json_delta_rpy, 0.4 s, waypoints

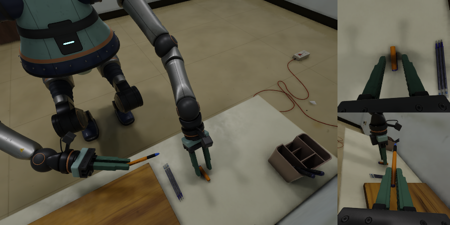R 565 13 123, 49 86 -11, 83 -43 36, 9. L 664 237 28, 52 0 -86, 0 -100 0, 34. Camera 824 25 627, -56 30 -77, 48 87 -2

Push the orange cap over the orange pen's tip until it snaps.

{"right": {"position": {"x": -0.1, "y": -0.1, "z": 0.0}, "rotation": {"roll": -0.1, "pitch": 0.0, "yaw": -0.1}, "grip": 0.00}, "left": {"position": {"x": 0.5, "y": 0.2, "z": -16.6}, "rotation": {"roll": 0.2, "pitch": 0.1, "yaw": 0.3}}}
